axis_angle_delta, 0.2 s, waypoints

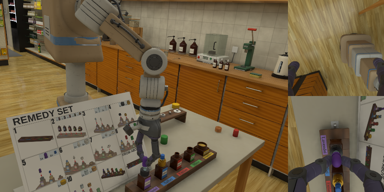R 58 -685 124, 0 0 -100, -16 99 0, 9, tips 0 -13 146, 0 13 146. L 344 322 418, 0 0 -100, 0 -100 0, 126, tips 0 75 146, 0 -74 147. Base. Camera -261 -1216 547, 46 82 -33, 88 -47 6

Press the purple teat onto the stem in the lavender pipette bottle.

right position: 0.0 0.0 -0.7; gripper: 0.0; thumb: 0.0 2.6 -1.4; index: 0.0 -3.7 -2.2
base: 0.0 0.0 0.0
